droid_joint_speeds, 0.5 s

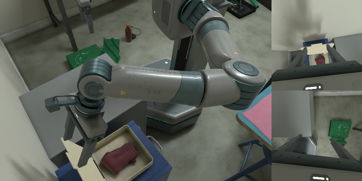R joints 105 46 -95 128 -78 88 -102, 469 -200 190, 0 0 -100, 4 -100 0, 128. L joints 122 63 -110 89 89 -79 36, 694 520 313, 43 8 -90, 19 -98 0, 84. Torso joints 476. Base. Camera 618 797 893, -23 -55 -81, -91 41 -2

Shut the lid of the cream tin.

[0.00, 0.00, 0.00, 0.00, 0.00, 0.00, 0.00, 0.00, -0.08, -0.02, -0.01, -0.03, -0.02, 0.08, 0.00, 0.36, 0.001, 0.000, 0.000, 0.000]
